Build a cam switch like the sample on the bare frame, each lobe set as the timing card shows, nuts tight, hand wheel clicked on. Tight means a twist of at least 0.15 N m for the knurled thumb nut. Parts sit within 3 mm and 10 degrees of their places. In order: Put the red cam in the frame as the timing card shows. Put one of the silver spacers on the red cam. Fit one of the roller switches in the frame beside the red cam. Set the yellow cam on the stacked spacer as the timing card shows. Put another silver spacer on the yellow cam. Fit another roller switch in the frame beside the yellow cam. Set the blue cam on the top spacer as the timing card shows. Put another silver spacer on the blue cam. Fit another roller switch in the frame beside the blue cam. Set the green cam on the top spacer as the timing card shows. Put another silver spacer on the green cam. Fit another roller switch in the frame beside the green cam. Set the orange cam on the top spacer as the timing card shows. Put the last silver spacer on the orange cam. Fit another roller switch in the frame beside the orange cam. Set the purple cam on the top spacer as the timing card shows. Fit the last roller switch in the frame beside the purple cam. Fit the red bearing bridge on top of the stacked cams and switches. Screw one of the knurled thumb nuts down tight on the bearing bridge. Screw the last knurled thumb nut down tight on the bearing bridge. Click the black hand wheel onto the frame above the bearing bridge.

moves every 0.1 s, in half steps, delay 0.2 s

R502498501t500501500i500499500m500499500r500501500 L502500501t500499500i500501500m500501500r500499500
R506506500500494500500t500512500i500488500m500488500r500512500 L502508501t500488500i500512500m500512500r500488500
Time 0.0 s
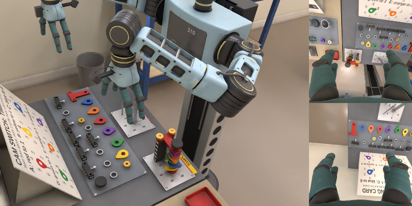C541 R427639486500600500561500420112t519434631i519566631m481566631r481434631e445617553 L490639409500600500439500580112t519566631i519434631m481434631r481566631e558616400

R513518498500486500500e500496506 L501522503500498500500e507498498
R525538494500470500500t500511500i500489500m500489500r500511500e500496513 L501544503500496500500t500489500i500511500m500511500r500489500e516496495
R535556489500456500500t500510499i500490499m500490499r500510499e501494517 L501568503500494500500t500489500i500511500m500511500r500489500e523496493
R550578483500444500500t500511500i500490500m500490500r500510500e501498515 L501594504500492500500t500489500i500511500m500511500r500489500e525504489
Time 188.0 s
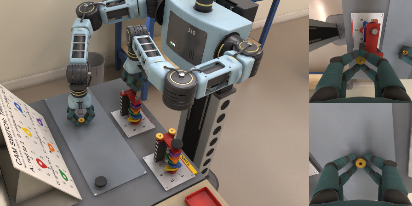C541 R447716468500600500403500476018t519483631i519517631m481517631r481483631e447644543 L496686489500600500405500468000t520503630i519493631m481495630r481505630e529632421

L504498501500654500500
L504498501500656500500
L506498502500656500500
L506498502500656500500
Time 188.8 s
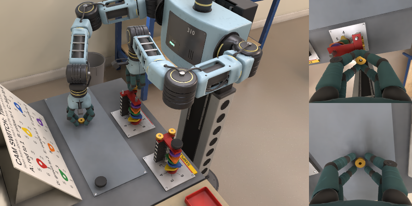C541 R447716468500600500403500477018t519483631i519517631m481517631r481483631e447644543 L496686488500600500498500600000t520503630i519493631m481495630r481505630e530631420

L505498497500654500500
L505500497500654500500
L503500497500656500500
L501500496500656500500
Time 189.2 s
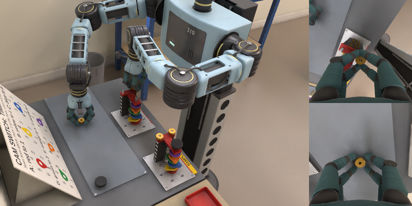C541 R447716469500600500403500477018t519483631i519517631m481517631r481483631e447644543 L496686488500600500568500573000t519501629i519495631m481495630r481505630e530631420

L501500496500656500500i500532477
L501500498500654500500
L501498498500654500500
L501498498500654500500
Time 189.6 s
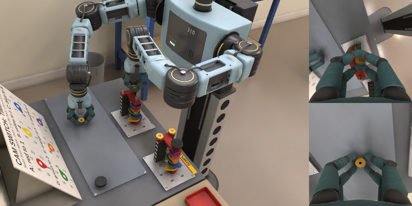C541 R447716469500600500403500477018t519483631i519517631m481517631r481483631e447644543 L496686488500600500600500493000t519499628i519494631m481495630r481505630e530630420

L500498500500646500500t499484490
L501500498500606500500i500534476
L501500498
Li500535475
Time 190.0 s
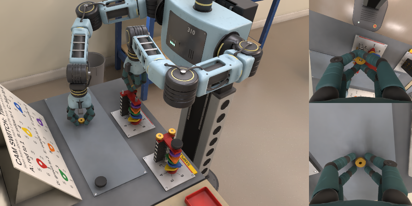C541 R447716468500600500403500477018t519483631i519517631m481517631r481483631e447644543 L496686489500600500564500423000t519499628i519492632m481495630r481505630e530630420

hold
hold
L501500498499500502500
hold
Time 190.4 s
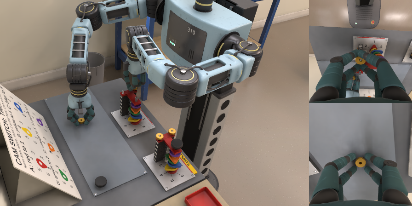C541 R447716468500600500403500477018t519483631i519517631m481517631r481483631e447644543 L496686489500600500556500417000t519499628i519491633m481495630r481505630e530630420

hold
L503500499500492500500t499486492i500533478m500528481r500472481
L504500499500476500500t499496497i500520488m500516491r500484491
L506500500500436500500t499507502i500504497m500500499r500500499
L504500501500394500500t499511503i500498499m500494501r500506501
